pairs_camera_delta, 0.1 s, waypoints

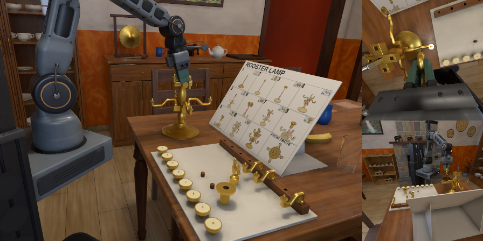R 9 -158 968, 22 89 41, 28 34 -90, 12. Base. Camera 1211, 4 -94 -35

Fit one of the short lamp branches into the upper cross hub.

position x=-36 y=-47 z=+41 rotation rx=+0.2 ry=-0.4 rz=+0.0 grip=-12 | base forward=+0 left=+0 turn_left=+0.0
